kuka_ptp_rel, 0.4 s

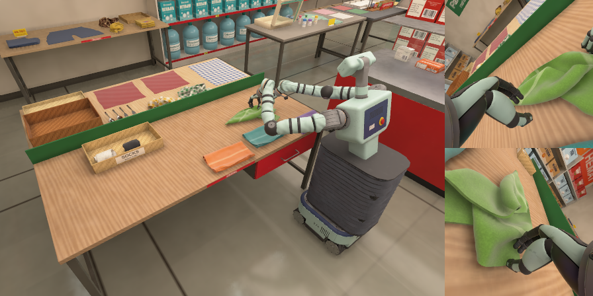R joints 93 5 -38 36 73 -67 -3, 702 107 765, 10 -4 -99, 53 85 2, 23, tips 13 22 104, 18 57 105, 3 57 105. L joints 64 61 -16 101 94 -126 92, 616 326 882, -10 -3 -100, -95 -30 10, 30, tips 13 -18 104, 17 -61 105, 3 -61 105. Torso joints 110. Base. Camera -516 1408 1814, 62 -45 -64, -58 -81 0

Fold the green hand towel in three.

R: PTP_REL {A1 0.13, A2 -0.42, A3 0.07, A4 -1.21, A5 -0.02, A6 0.73, A7 -0.92}
R: GRIP(23.0)
R: SET_thumb({thumb_x 0.4, thumb_y 0.0, thumb_z 1.0})
L: PTP_REL {A1 0.07, A2 -0.13, A3 -0.02, A4 -0.26, A5 -0.14, A6 0.08, A7 -0.20}
L: GRIP(30.3)
